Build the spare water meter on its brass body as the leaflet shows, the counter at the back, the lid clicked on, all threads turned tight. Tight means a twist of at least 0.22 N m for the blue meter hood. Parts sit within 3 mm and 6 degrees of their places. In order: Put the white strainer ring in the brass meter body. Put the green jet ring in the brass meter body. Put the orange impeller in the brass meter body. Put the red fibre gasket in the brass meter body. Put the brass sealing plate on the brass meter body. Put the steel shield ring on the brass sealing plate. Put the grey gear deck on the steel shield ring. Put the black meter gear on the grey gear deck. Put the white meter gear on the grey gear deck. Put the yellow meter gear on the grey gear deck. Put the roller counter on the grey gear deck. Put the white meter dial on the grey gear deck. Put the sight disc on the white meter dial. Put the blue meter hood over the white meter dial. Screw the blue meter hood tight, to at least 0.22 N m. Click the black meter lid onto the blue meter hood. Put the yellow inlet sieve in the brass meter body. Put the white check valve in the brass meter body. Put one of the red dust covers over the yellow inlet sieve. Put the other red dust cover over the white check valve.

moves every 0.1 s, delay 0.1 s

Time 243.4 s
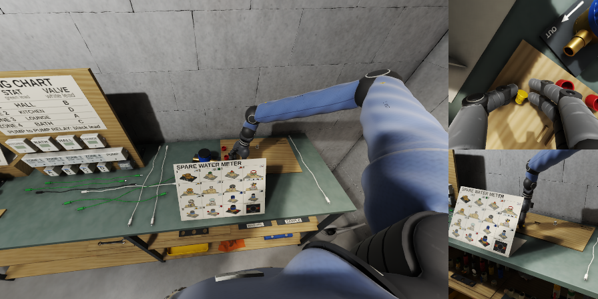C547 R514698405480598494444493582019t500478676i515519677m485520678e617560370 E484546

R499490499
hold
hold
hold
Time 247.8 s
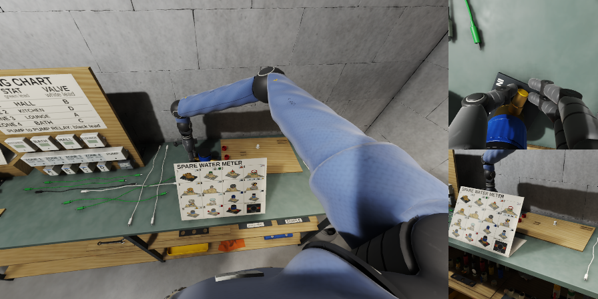C547 R445697417502600499479501598020t500478677i515519677m485521678e536564386 E484546

Rt500498500i500503500m500503500
hold
hold
hold
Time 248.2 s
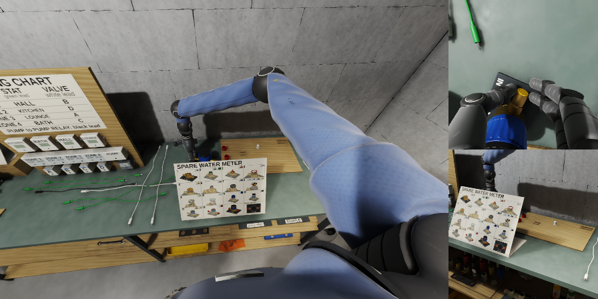C547 R445697417502600499479501598025t500476677i515522677m485523678e536564386 E484546

hold
R500484499
R500469499t500501500i500501501m500499500e504483501
R505456501t500502499m500498499e509473502
R511452502t500501500i500499501m500498500
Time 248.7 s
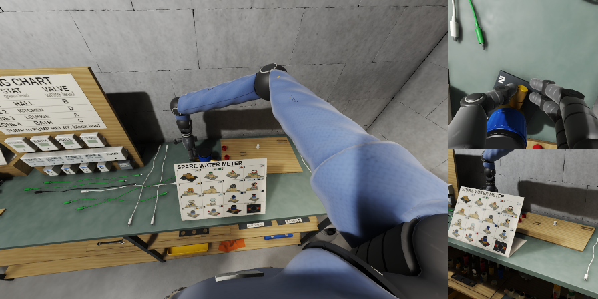C547 R445689417502600500479501598025t500476677i515523678m485523678e539558387 E484546

R523454507i500499500m500499500
R533461511500499500500
R543472513e539482500
R548482514e541486498
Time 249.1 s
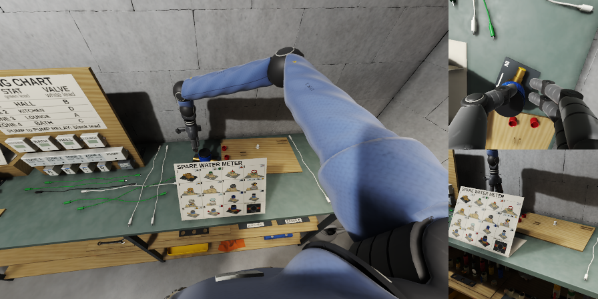C547 R454673421502600500478500598023t500477677i515522678m485522678e549549388 E484546

R550492513499500500500e541493497
R551499512499499500500e541500496
R552501514e541500495
R552509512e539504494
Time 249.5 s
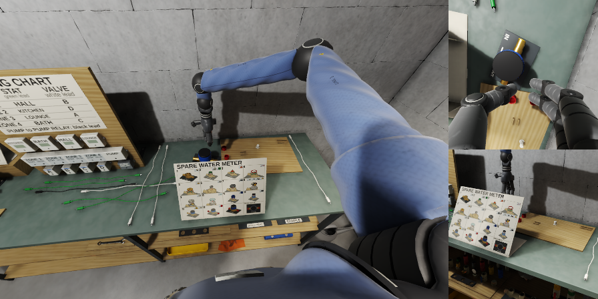C547 R478669428501600500477500597023t500477677i515522678m485522678e572545386 E484546

R551510512500499500500e538506493
R551511512e537506492
R551512511e533508492
R550512511e533507491
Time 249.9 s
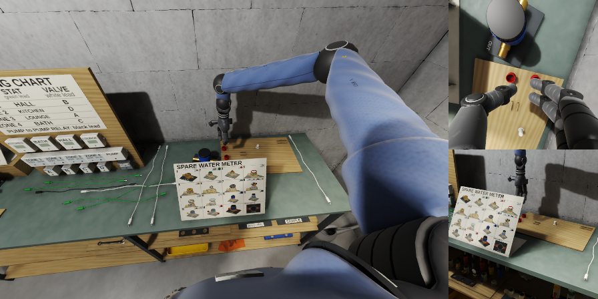C547 R500674433501600500476501597023t500477677i515522678m485522678e588546382 E484546

R550511512501500500500e531507491
R551512512e530508490
R551511512500499500500e528507490
R551513511500499500500e525508490
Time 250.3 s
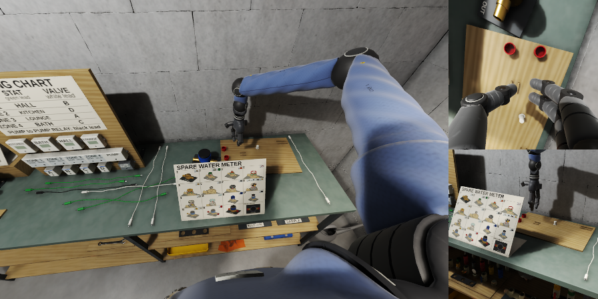C547 R522680439500600500476500597023t500477677i515522678m485522678e601549378 E484546

R550511513e524507490
R549513512e521510491
R545515511e517511493
R538513509e512508495
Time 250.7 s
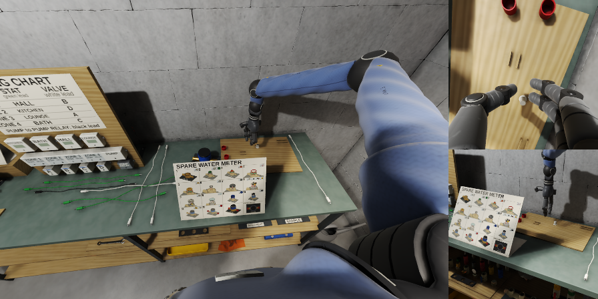C547 R541685444500600499475501597023t500477677i515522678m485522678e609550374 E484546

R522510503
hold
hold
R498497499
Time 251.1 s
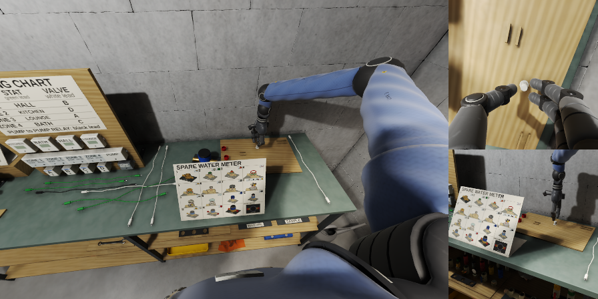C547 R551690446500600500475500597023t500477677i515522678m485522678e613553372 E484546

hold
hold
R500504500
R499509501
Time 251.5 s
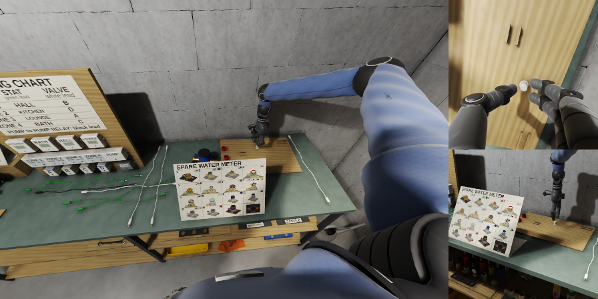C547 R551690447500600500475500597023t500477677i515522678m485522678e613553372 E484546

R499515501
R499517499
R500514498
R500506499
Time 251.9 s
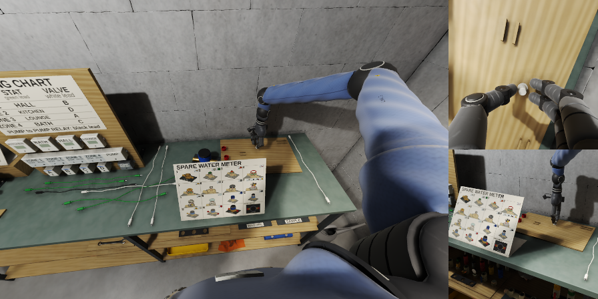C547 R551698447500600499475501597023t500477677i515522678m485522678e611557373 E484546

hold
R499499498
Rt500505500i500496500m500496500
Ri500495500m500495500
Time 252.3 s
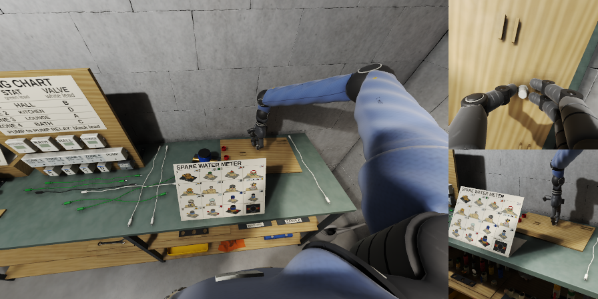C547 R551699447500600500475500597023t500477677i515522678m485522678e611558373 E484546

Rt500506500i500495500m500495500
Rt500505500i500495500m500495500
Rt500505500i500495500m500495500
Rt500500499i500495500m500499500
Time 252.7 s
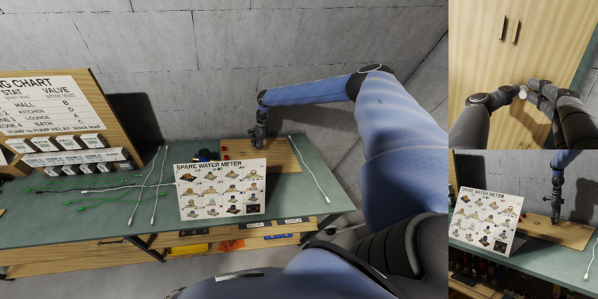C547 R551699447500600500475500597011t500483677i515516678m485517679e611558373 E484546

Ri500495500m500500499
Ri500495500
Ri500495500
Rt500503499i500499499m500496499
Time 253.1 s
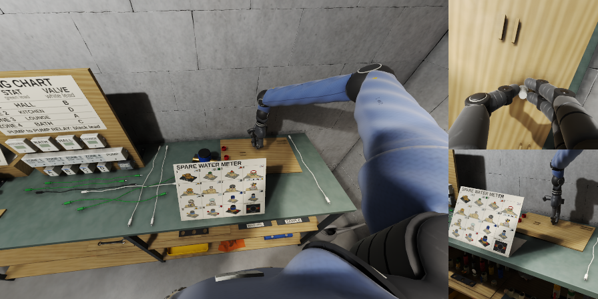C547 R551699447500600500475500597009t500482676i515510678m485518678e611558373 E484546

hold
hold
hold
R500496499
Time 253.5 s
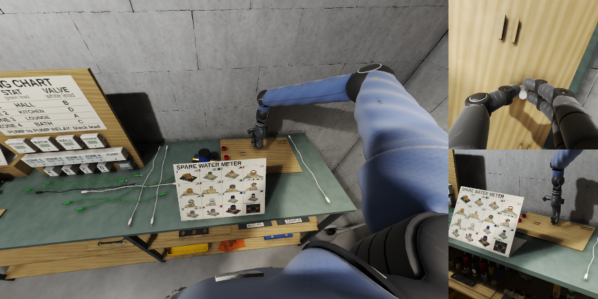C547 R551699447500600500475500597008t500483676i515509677m485517678e611558373 E484546

R500493499
R499487499
R499484498e499493501
R500488498
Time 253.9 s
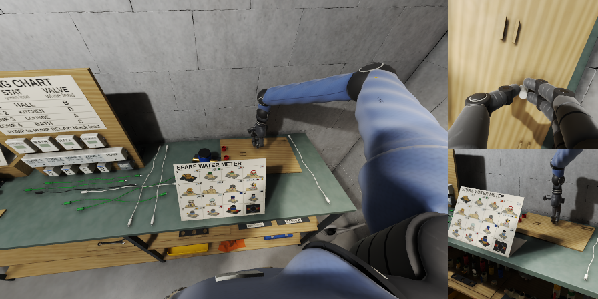C547 R551696447500600500475500597008t500483676i515509677m485517678e612555373 E484546

R500494499
hold
hold
R487495492500499507500
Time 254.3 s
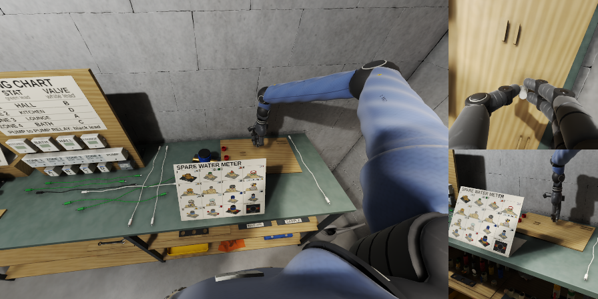C547 R551694447500600500475500597008t500483676i515509677m485517678e612555373 E484546

R474491485500498515500
R470490482500497522500
R470491483501496528500e541517474
R473493484501496532500e543522470
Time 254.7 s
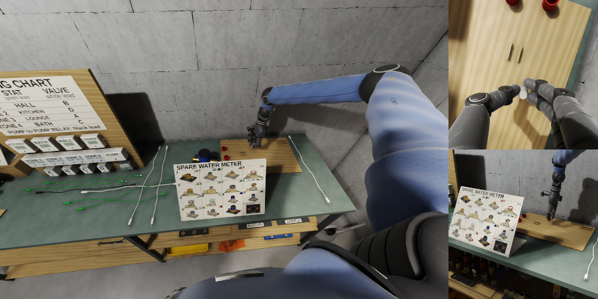C547 R541692442477597499473494596008t500483676i515509677m485517678e626559365 E484546

R474494485501496533500
R475497486502496534500
R474500487503497534500e525539475
R474504487503498532500e513534484
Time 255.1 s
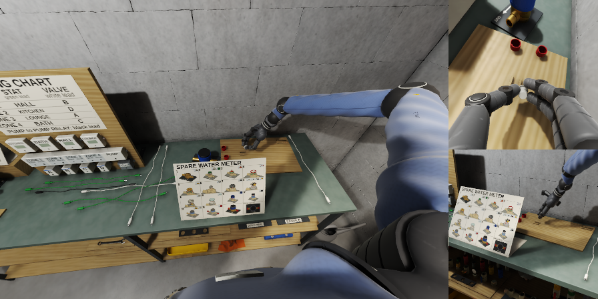C547 R528689436436577498473480594008t500483676i515509677m485517678e639570354 E484546

R473507486503498531500e503533491
R473511485503498527500e495538496
R473514485503499522500
R480513490502500514500
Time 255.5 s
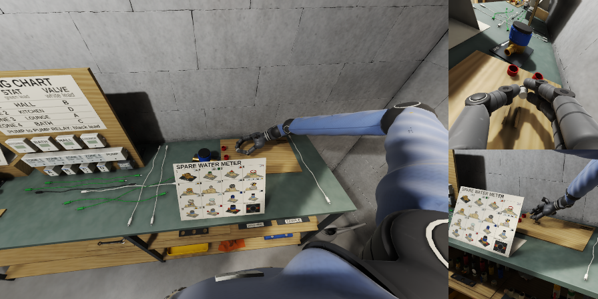C547 R516693431412547497480468592008t500483676i515509677m485517678e638584352 E484546

R491512495
R498508498
R499506498
R499503498
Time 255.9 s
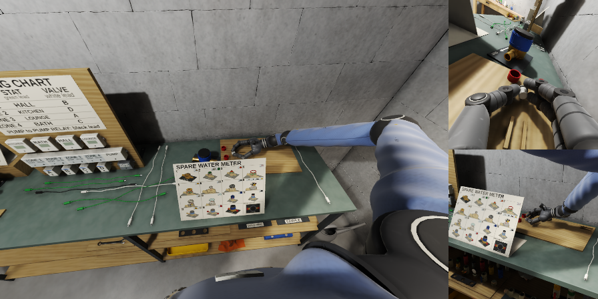C547 R513698429408539498483465592008t500483676i515509677m485517678e637590351 E484546

hold
hold
hold
Rt500501500m500499500
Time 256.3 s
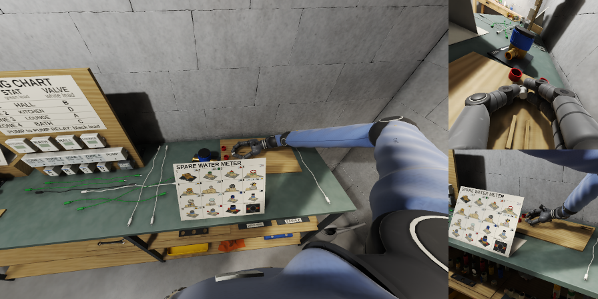C547 R513698429408539498483465592008t500483676i515509677m485517678e637590351 E484546

Rt500499500m500501500
Rt500498500i500502500m500502500
Rt500497500i500504500m500503500
Rt500496500i500505500m500504500
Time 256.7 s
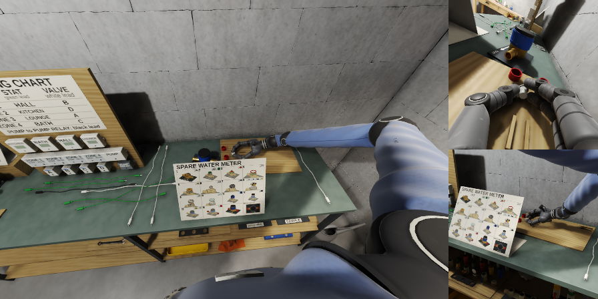C547 R513698429408539498483465592011t500481676i515510677m485518679e637590351 E484546

Rt500493500i500513500m500506499
hold
Ri500509501m500503500
hold
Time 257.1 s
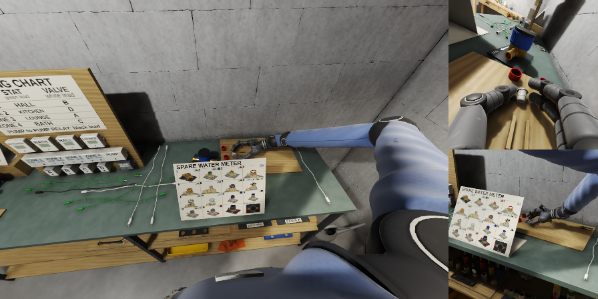C547 R513698429408539498483465592026t500475676i515522677m485524678e637590351 E484546

R499498499500500499500
R498497499500500493500
R496495499499500484500
R493493499499501476500e494472513
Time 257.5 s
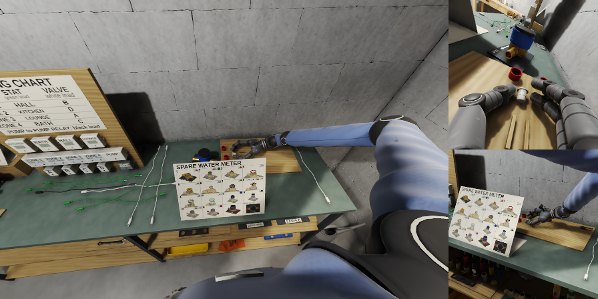C547 R512698429411545498481466592028t500474676i515524678m485525678e636585353 E484546

R492492498499501471500e488470517
R493492497499500468500
R492492499499500467500
R492492499499501467500
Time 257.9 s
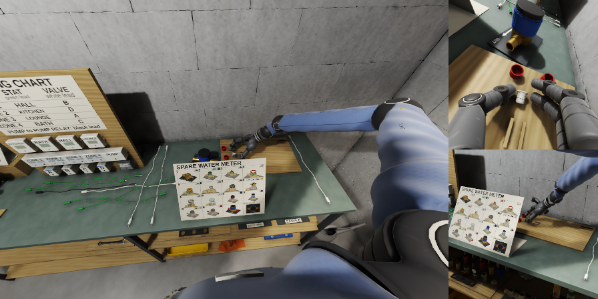C547 R511697429432573499472476593028t500474676i515524678m485525678e632575359 E484546

R492493498500501467500e444469539
R492493499500501470500e439471537
R493494499500501474500e439478533
R496496499500501483500
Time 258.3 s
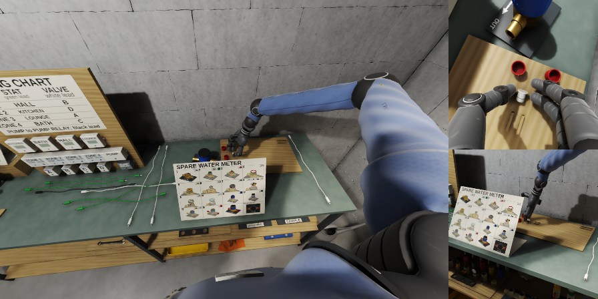C547 R509695429473596500466491594028t500474676i515524678m485525678e608559375 E484546

R498498498500500492500
hold
hold
hold
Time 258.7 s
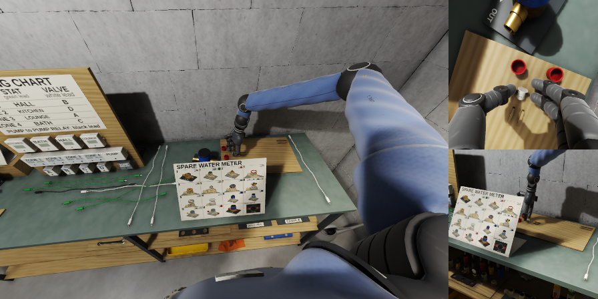C547 R509695429484599500465495594028t500474676i515524678m485525678e603558377 E484546

hold
hold
R498498499
hold
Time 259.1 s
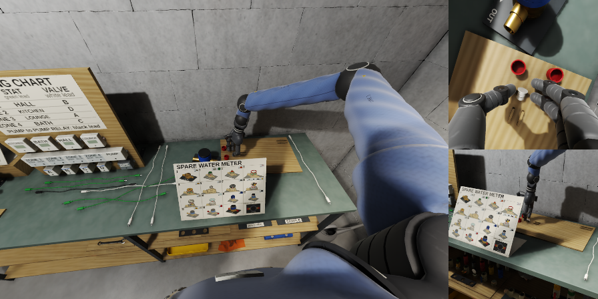C547 R509695429484599500465495594028t500474676i515524678m485525678e603558377 E484546

hold
R499505498500497500500
R499511498500493500500
R499511499
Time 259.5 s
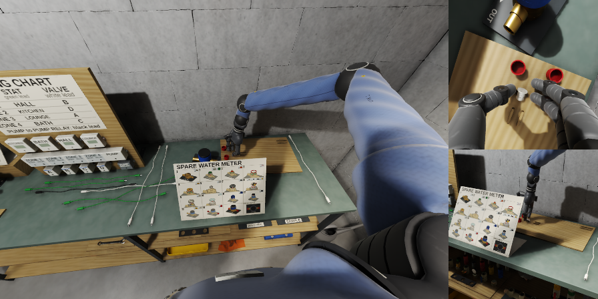C547 R508696429484599499462495593028t500474676i515524678m485525678e602559378 E484546

R499505500
R499500499
hold
Rt500504501i500495500m500495500
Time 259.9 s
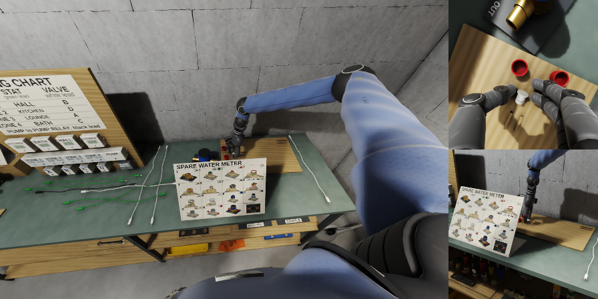C547 R508699429484599498460495591028t500474676i515524678m485525678e601560378 E484546

hold
Rt500504500i500494500m500494500
Rt500506500i500495500m500495500
Rt500503499i500499499m500498499
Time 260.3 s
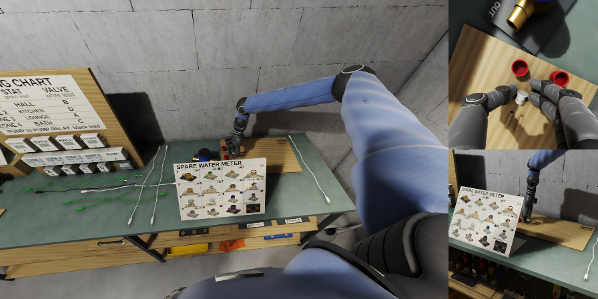C547 R508699429484599498460495591019t500478677i515519678m485520678e601560378 E484546

Rt500502499m500499499
Rt500501499
hold
R499498499
